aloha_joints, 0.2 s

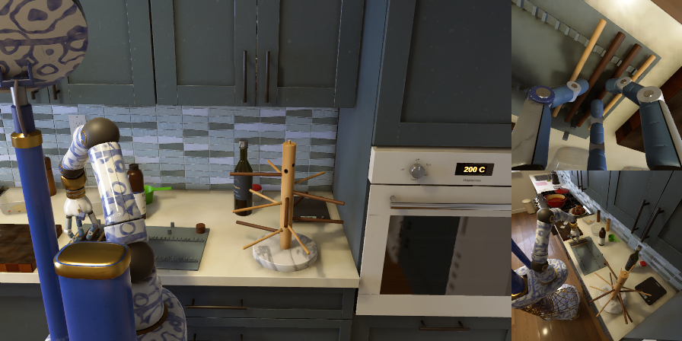R joints -33 28 8 101 -6 51 -47, 418 292 68, 0 -1 -100, -2 100 -1, 26, tips 0 -21 147, 18 11 147, -18 11 147. Torso joints 575. Base. Camera -969 -372 906, 92 5 -38, 6 -100 1
[-0.579, 0.489, 0.143, 1.771, -0.098, 0.892, -0.821, 0.18, 0.000, -0.021, 0.147, 0.018, 0.011, 0.147, -0.018, 0.011, 0.147, 0.575, 0.000, 0.000, 0.000]

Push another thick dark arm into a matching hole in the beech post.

[-0.577, 0.492, 0.141, 1.777, -0.095, 0.875, -0.821, 0.18, 0.000, -0.021, 0.146, 0.018, 0.011, 0.147, -0.018, 0.011, 0.147, 0.575, 0.000, 0.000, 0.000]
